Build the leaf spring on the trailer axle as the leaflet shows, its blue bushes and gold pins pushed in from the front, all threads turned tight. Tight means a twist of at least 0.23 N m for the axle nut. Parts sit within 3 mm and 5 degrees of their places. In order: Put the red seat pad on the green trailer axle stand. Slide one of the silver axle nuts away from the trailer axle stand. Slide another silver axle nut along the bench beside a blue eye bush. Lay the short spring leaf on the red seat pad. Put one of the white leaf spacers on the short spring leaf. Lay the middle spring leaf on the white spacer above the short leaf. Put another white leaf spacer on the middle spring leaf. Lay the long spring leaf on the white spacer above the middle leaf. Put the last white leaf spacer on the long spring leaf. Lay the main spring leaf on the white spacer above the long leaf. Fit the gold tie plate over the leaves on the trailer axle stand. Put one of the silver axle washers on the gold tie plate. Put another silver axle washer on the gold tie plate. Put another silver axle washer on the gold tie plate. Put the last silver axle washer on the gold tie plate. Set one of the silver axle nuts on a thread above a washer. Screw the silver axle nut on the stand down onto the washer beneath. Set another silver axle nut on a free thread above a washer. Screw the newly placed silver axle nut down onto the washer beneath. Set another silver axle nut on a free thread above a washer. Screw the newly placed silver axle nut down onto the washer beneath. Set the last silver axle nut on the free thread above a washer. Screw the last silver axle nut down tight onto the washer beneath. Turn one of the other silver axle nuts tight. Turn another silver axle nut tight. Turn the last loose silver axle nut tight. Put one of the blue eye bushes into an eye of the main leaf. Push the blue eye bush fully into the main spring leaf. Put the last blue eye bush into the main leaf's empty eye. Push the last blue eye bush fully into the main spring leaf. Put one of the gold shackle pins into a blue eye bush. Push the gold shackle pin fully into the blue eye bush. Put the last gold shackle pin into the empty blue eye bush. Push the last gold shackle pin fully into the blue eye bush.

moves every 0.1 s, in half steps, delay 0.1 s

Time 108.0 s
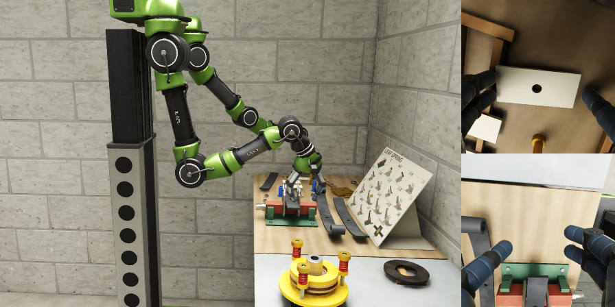C513 R561605539494600499401494488055t500464646i512536647m488535647e468584544 L599645729488599501598512519089t500555645i512450646m488448646e516559687

Li500506500m500505500
Lt500494500i500506500m500505500
Lt500499500i500500501m500505500
Li500499500m500505500
Lm500505500
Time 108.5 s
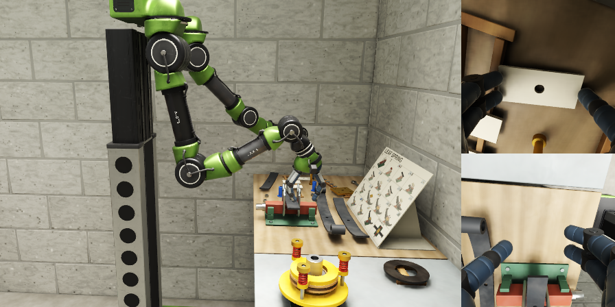C513 R561605539494600499401494488055t500464646i512536647m488535647e468584544 L599644729488599500598512519080t500552645i512455646m488455646e516558687

Lm500505500
Lm500505500
Lt500492501i500505500
hold
hold
Lm500506500
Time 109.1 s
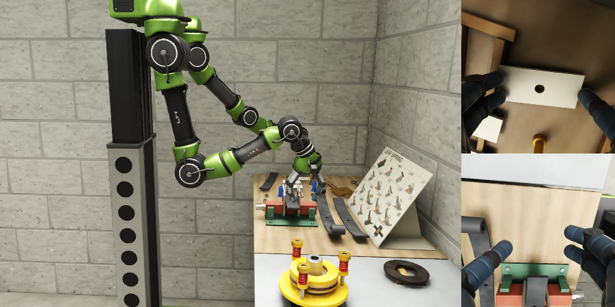C513 R561605539494600499401494488055t500464646i512536647m488535647e468584544 L599644729488599500598512519077t500551645i512456646m488458647e516558687

Lt500493500
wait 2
L492500499
L492494497
L492484497
L494474497t500493500i500504500
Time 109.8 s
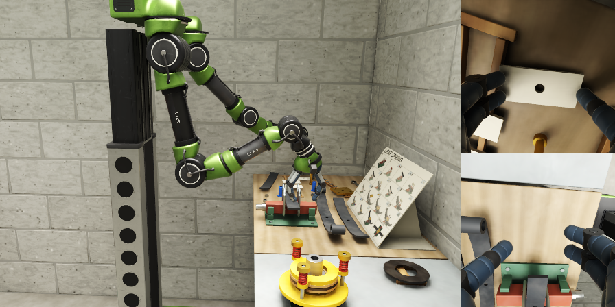C513 R561605539494600499401494488055t500464646i512536647m488535647e468584544 L599644729487599500597513518073t500549645i512458646m488459647e516558687

L496460500t500495500m500505499
L496450500t500492500i500507500m500507499
L496450498t500496500i500503500m500503500
L498460498t500495500i500505500m500504500
Lt500495500i500505500m500504500
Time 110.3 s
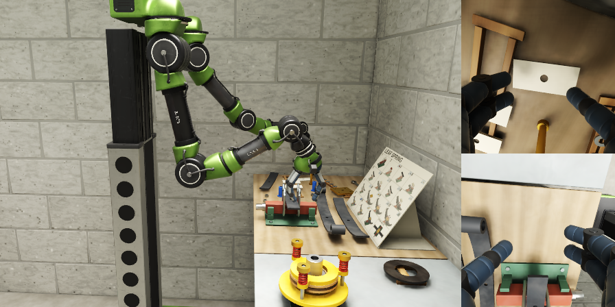C513 R561605539494600499401494488055t500464646i512536647m488535647e468584544 L598636729487599500597513519057t500539645i512464646m488467646e513561686

Lm500504500
Lt500495500i500505500m500504500
Lt500495500i500505500m500504500
Lt500506500i500493500m500490500
Lt500516500i500483500m500481500
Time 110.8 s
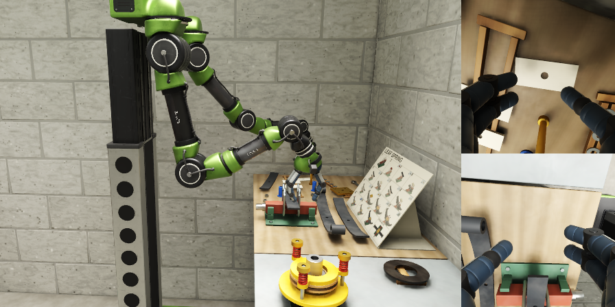C513 R561605539494600499401494488055t500464646i512536647m488535647e468584544 L598634729487599500597513519044t500532645i512470646m488472646e513562686

Lt500524500i500475500m500473500
Lt500520500i500478500m500478500
hold
hold
Lt500502500
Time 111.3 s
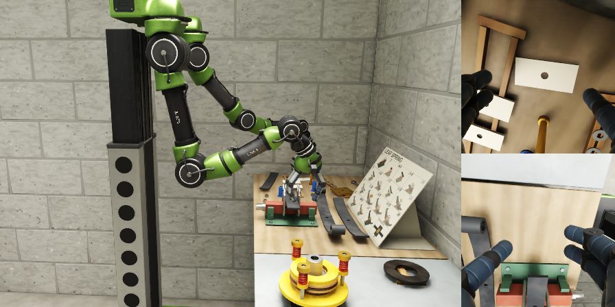C513 R561605539494600499401494488055t500464646i512536647m488535647e468584544 L598634729487599500597513519098t500558646i512443647m488443647e513562686

hold
L498494498
L496488498
L496474498
L496454498
L498442500
L498454500
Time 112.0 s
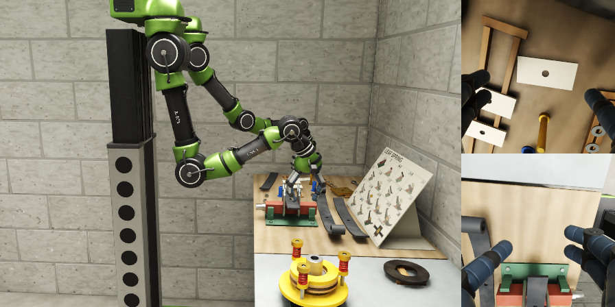C513 R561605539494600499401494488055t500464646i512536647m488535647e468584544 L598631729487599500597513519100t500559646i512442647m488442646e512563685

hold
L498492498
hold
hold
hold
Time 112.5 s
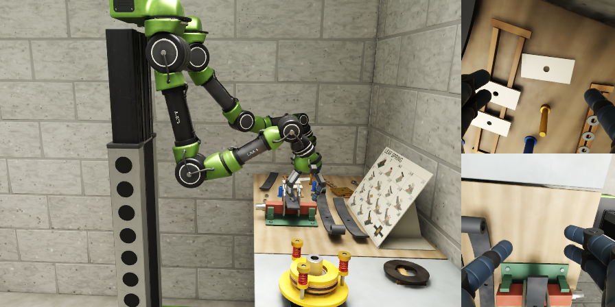C513 R561605539494600499401494488055t500464646i512536647m488535647e468584544 L598626729487599500597513519100t500559646i512442647m488442646e512563685

hold
R498496498 L498494498
R498488498e502488500 L498486498e502488500
R498472498e502472500 L498470498e502472500
R498454500e502456500 L496452500e502454500
R496438500e506446499 L496438500e502446500
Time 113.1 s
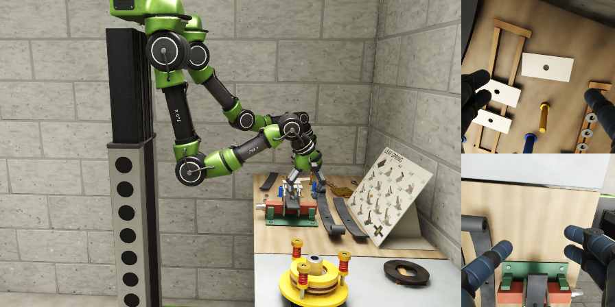C513 R561602539494600499401494488055t500464646i512536647m488535647e469583544 L598623729487599500597513519100t500559646i512442647m488442646e512561685

R496434500e508444499 L496432500e502444500
R496438498e506446499 L496438498e504444500
R498444498e504446498 L498442498e504444500
R498446498e504446500 L498446498e504444500
R498450498e502446500 L498446498e504444500
